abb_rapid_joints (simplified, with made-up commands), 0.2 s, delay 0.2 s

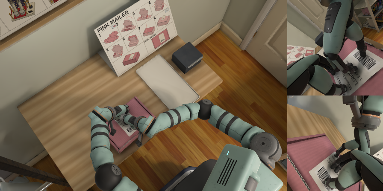R joints 73 13 -48 91 64 -114 95, 532 81 945, 4 1 -100, 97 23 4, 24, tips 13 20 105, 18 57 105, 3 57 105. L joints 117 40 -128 68 -16 53 83, 593 82 945, 0 0 -100, -9 100 0, 35, tips 13 -16 105, 17 -63 105, 4 -63 105. Torso joints 219. Base. Camera 217 257 2222, 28 -23 -93, -64 -77 0
T_ROB_R: MoveAbsJ [73.1,12.8,-48.2,91.3,64.1,-114.5,95.0], v10, fine, tool0;
T_ROB_R: g_MoveTo 24.2;
T_ROB_R: Set_thumb [13.0,20.3,104.6];
T_ROB_R: Set_index [18.0,56.7,105.2];
T_ROB_R: Set_middle [3.2,57.4,105.1];
T_ROB_L: MoveAbsJ [116.6,39.8,-128.5,67.8,-15.8,53.1,83.4], v10, fine, tool0;
T_ROB_L: g_MoveTo 35.1;
T_ROB_L: Set_thumb [12.8,-15.6,104.6];
T_ROB_L: Set_index [17.2,-63.4,105.3];
T_ROB_L: Set_middle [3.8,-63.1,105.1];
Set_torso [218.9];
Set_base [0.0,0.0,0.0];

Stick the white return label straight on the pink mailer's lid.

T_ROB_R: MoveAbsJ [73.2,13.6,-49.1,91.2,64.2,-113.0,94.6], v20, fine, tool0;
T_ROB_R: g_MoveTo 25.1;
T_ROB_R: Set_thumb [12.3,19.7,104.3];
T_ROB_R: Set_index [18.0,59.5,105.2];
T_ROB_R: Set_middle [3.2,58.9,105.1];
T_ROB_L: MoveAbsJ [116.2,39.6,-128.4,67.4,-15.9,53.3,83.1], v20, fine, tool0;
T_ROB_L: g_MoveTo 38.8;
T_ROB_L: Set_thumb [11.6,-14.0,104.6];
T_ROB_L: Set_index [17.2,-64.3,105.3];
T_ROB_L: Set_middle [3.7,-69.1,107.2];
Set_torso [218.1];
Set_base [-0.1,0.0,0.0];
